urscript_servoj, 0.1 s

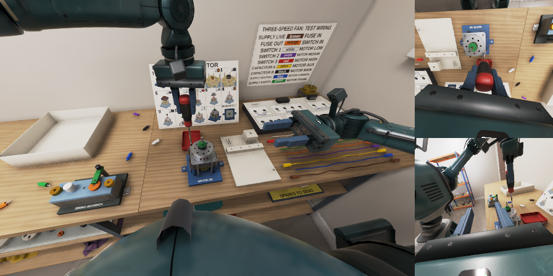R joints 90 92 -106 119 -1 63 -105, 326 -215 240, 0 100 0, 100 0 0, 48. L joints 121 10 -105 82 122 -85 52, 449 -10 253, 0 -1 -100, 26 97 -1, 29. Torso joints 381. Base. Head -10 45. Camera 109 -13 472, 70 -12 -71, -17 -99 0
servoj([1.5787, 1.6083, -1.8436, 2.0723, -0.0107, 1.1036, -1.8340]) # right
rq_move(143) # right
servoj([2.1160, 0.1671, -1.8395, 1.4313, 2.1316, -1.4895, 0.9062]) # left
rq_move(188) # left
set_torso([0.381])
set_base([0.000, 0.000, 0.0000])
set_head([-0.1662, 0.7854])

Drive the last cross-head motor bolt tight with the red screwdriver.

servoj([1.5788, 1.6074, -1.8435, 2.0717, -0.0105, 1.1034, -1.8342]) # right
servoj([2.0512, 0.1832, -1.7628, 1.4317, 2.0598, -1.5414, 0.4220]) # left
rq_move(255) # left
set_base([0.000, 0.000, -0.0001])
set_head([-0.1645, 0.7851])
